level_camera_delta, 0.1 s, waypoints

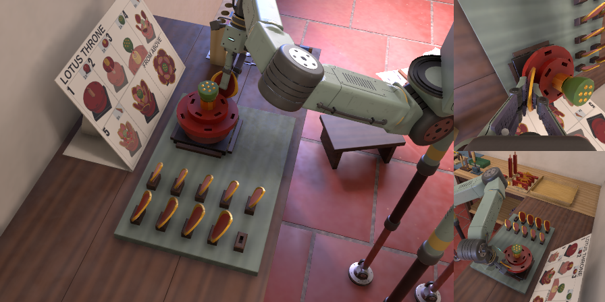R 39 834 937, -23 91 -35, -50 -42 -76, 7. Base. Camera 971, 4 76 64, 100 -5 0

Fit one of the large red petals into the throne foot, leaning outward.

R500499500499500500515 B500500500
